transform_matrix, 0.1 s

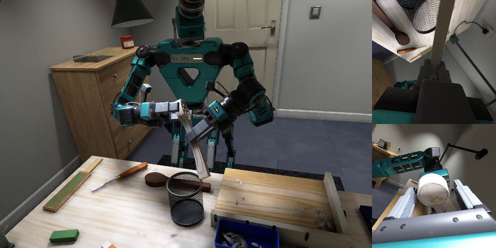R 522 115 301, 7 98 18, 76 -17 63, 82. L 578 163 245, 34 -73 -60, 76 -17 63, 19. Camera 1149 351 608, -83 -30 -47, -30 95 -8
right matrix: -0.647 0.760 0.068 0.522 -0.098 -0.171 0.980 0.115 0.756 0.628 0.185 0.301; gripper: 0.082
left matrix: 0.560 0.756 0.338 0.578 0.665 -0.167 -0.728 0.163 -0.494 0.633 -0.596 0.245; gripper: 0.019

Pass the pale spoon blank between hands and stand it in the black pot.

right matrix: -0.647 0.759 0.069 0.523 -0.096 -0.171 0.980 0.125 0.756 0.628 0.184 0.303; gripper: 0.042
left matrix: 0.560 0.756 0.338 0.578 0.664 -0.166 -0.729 0.163 -0.495 0.633 -0.596 0.245; gripper: 0.000
